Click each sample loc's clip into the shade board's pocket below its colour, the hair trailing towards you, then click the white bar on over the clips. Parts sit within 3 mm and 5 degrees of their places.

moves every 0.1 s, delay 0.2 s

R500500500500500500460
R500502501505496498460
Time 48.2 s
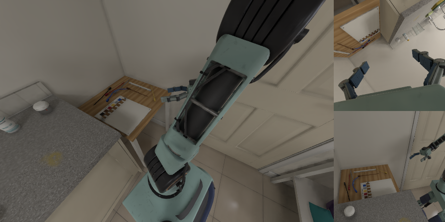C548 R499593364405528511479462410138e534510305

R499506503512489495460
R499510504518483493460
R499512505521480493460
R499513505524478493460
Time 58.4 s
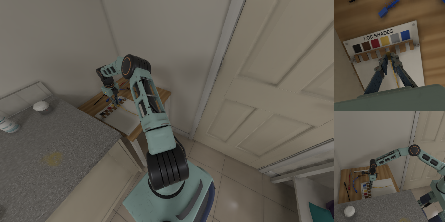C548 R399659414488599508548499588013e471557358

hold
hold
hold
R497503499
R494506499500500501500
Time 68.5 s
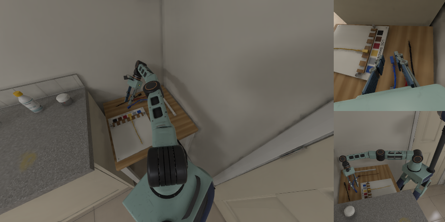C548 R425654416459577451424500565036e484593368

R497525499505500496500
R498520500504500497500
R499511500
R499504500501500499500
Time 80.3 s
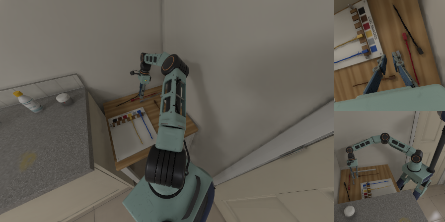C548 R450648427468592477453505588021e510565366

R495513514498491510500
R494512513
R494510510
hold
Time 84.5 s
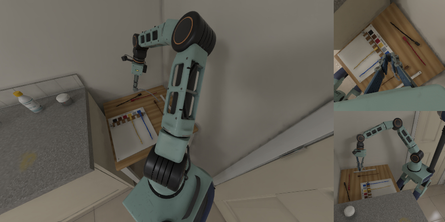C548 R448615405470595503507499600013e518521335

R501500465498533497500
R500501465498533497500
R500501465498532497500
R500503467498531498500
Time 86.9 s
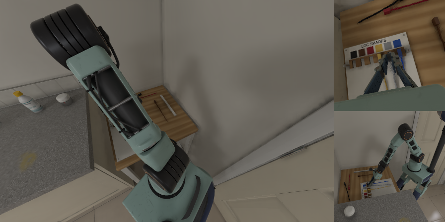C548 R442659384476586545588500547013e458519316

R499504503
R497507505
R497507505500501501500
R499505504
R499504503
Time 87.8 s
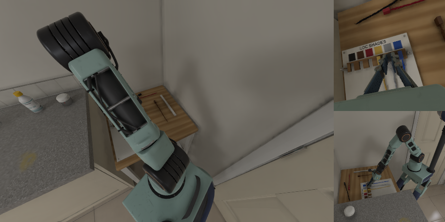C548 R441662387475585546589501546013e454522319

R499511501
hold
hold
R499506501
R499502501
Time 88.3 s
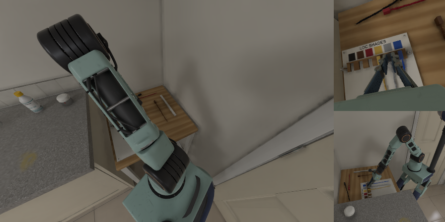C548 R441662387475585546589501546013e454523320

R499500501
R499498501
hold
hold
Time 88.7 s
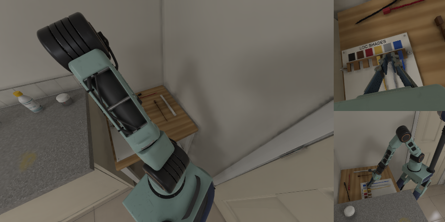C548 R441662387475586545589501546013e455522319

R499499501500500500514
R499500501
R500501500
hold
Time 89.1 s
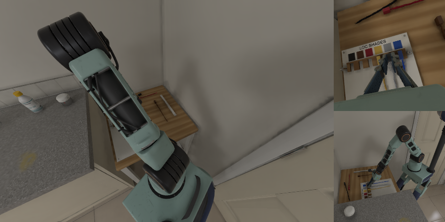C548 R441662387475586545589501546019e455522319

hold
hold
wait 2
R501484499
R501468501501503500500
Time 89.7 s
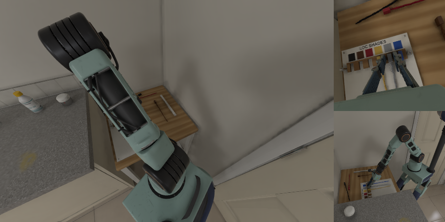C548 R441662387475586545589501546027e455522319

R500467516503513501500
R497478533504523501500
R494489545505529501500
R494497549507531501500
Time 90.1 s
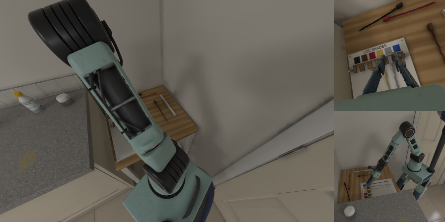C548 R441651392481584550594501535027e458516312

R493500551507531500500
R492500552508532499500
R492500551508531499500
R490501551507530498500
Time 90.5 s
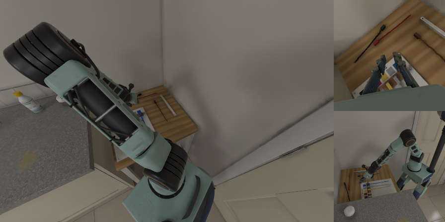C548 R439649412505580560600501490027e438532310

R492501549506528497500e472563522
R493501546506527497500e484563531
R495502540506523497500e496558535
R496504534505518498500e506551537
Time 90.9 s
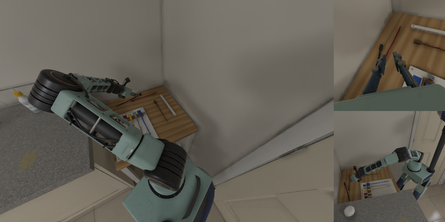C548 R435649433534574558586501448027e426559319

R497505530504514498500e514548539
R499508524502510499500e517543533
R501512518501505499500e517533526
R501508510501501500500
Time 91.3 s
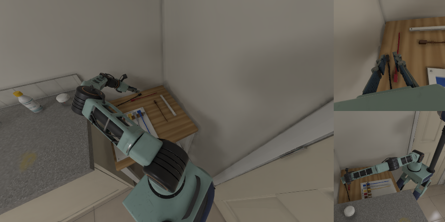C548 R434651447552570550569501427027e431580336

R500503504501500500500
hold
hold
hold
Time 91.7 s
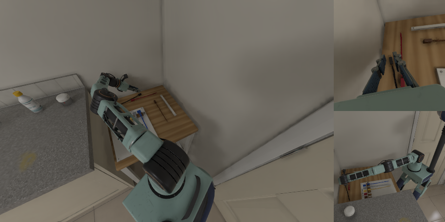C548 R434654451554569549566501425027e434585340

hold
R501512502500500500509
R502524503
R503527504
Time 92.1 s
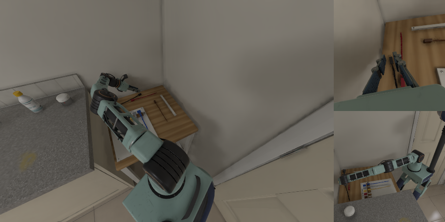C548 R434655451554569549566502425027e434586341

R501518503
R501510502500500501500
hold
hold
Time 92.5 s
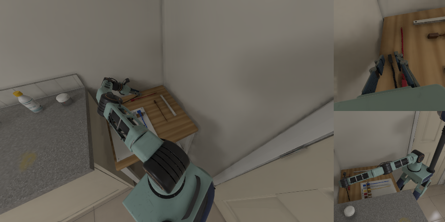C548 R435664452554569549566501425036e436592343

hold
hold
R500500500500500500464
hold
hold
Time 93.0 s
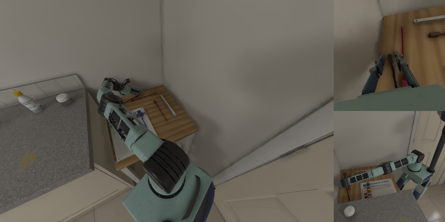C548 R435664452553569549566502425036e436592343

hold
hold
hold
hold
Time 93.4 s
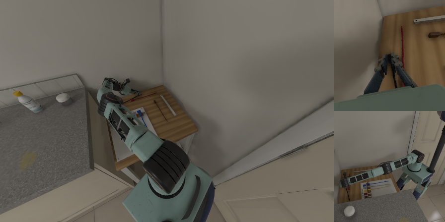C548 R435664452553569549566502425013e436592343

hold
R501483498499500501500
R502465497498500502500
R503452495497500503500
R504451495496501503500
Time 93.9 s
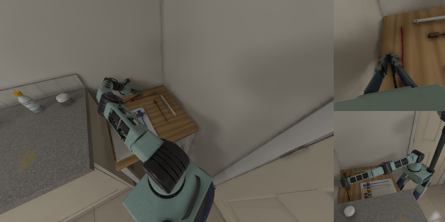C548 R435659452553570548566502425013e435585341

R503447494496500504500
R504446493496499504500
R502448487496497504500
R499452479496494503500
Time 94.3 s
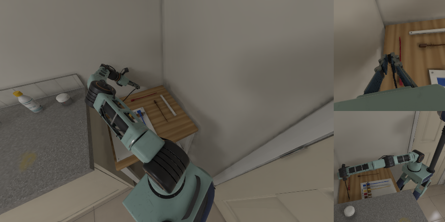C548 R437638450548575545567502425013e436566338

R495461468497489503500
R492471459497485502500
R489483451496481502500
R488492447496480501500
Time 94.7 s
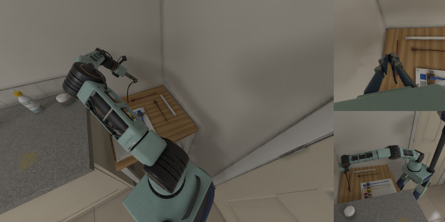C548 R436619439538580547576502435013e437542322

R488499447497480501500
R488500447497479501500
R488500447496479500500
R487500447496479500500
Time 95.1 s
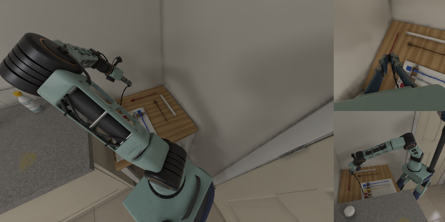C548 R430615417521582553592502461013e445522301

R486500448496479500500
R487500447496478500500
R487500448497478500500
R486500448497478500500
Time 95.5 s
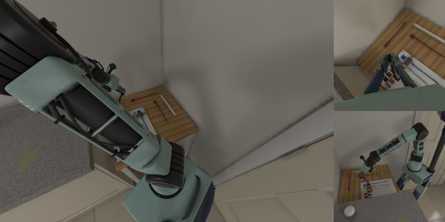C548 R425615394503584554600501492013e460509289

R486500449496479499500
R487502449497479499500
R486512454499479500500
R485525463502482501500
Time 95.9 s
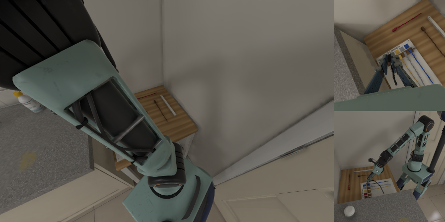C548 R419615371486586549597501525013e476502283

R487539482505488503500
R490548498508495504500
R493552508509499505500
R493550512510500505500e418551476
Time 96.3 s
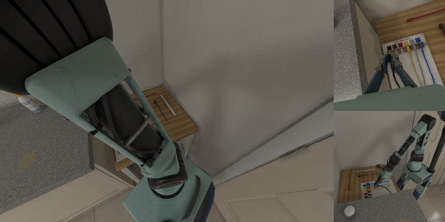C548 R413628359473583549589501546013e464507277

R495548514510500505500e425559482
R496545513509501505500e436564485
R497536510507501504500e453556488
R498526508505500503500e469543492
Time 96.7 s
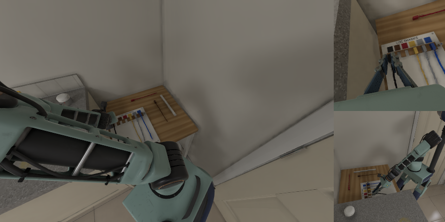C548 R410650363468574559588501547013e433531269

R499514505
hold
hold
R498504503
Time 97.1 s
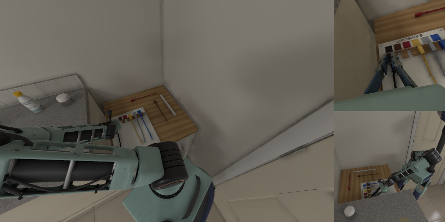C548 R409659366465569563588501547013e425542267

R496508506501501500500
R496507506
R498505504
R499505503
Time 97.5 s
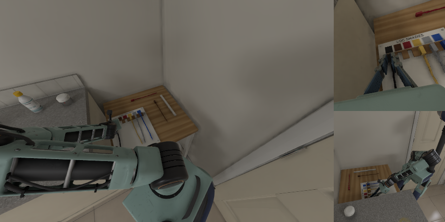C548 R408661367466569564588501547013e423545267

R498506502
R499507502
R499511502
hold
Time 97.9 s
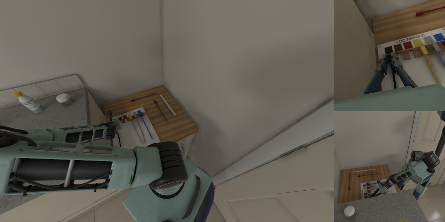C548 R407662368465568564588501547013e421547268

hold
R499506502
R499502502
R499500502
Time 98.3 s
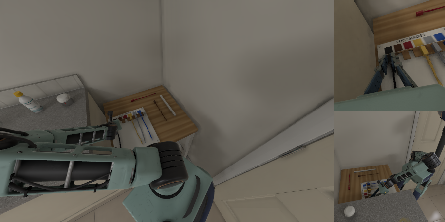C548 R407663368465568565588501547013e421547268

R499498502
hold
hold
R499499502500499501510
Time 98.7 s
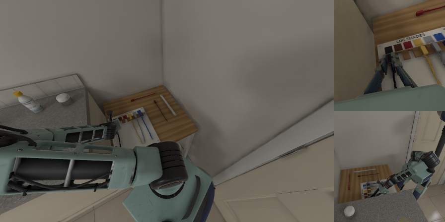C548 R407662368466569564589501547013e422546268

R499500502500499501508
hold
hold
hold
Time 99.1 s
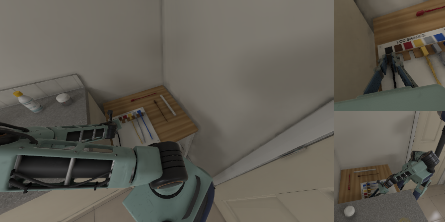C548 R407662368465569563588502547021e422546269

R500501500
hold
hold
hold
